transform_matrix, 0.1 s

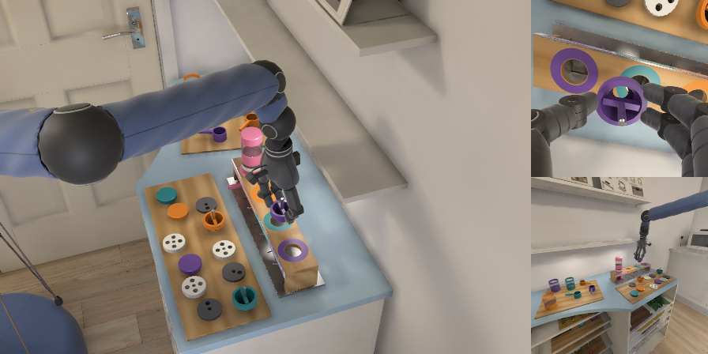R 824 -499 158, 7 3 -100, -7 100 3, 46, tips 0 -34 176, 15 33 178, -15 35 178. Camera 363 -1403 1152, 31 68 -66, 90 -43 -1
matrix: -0.995 -0.073 0.067 0.824 -0.071 0.997 0.032 -0.499 -0.069 0.027 -0.997 0.158; gripper: 0.046; thumb: 0.000 -0.034 0.176; index: 0.015 0.033 0.178; middle: -0.015 0.035 0.178

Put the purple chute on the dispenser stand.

matrix: -0.995 -0.071 0.072 0.838 -0.070 0.997 0.024 -0.537 -0.073 0.019 -0.997 0.147; gripper: 0.031; thumb: 0.000 -0.007 0.166; index: 0.015 0.012 0.172; middle: -0.015 0.012 0.172
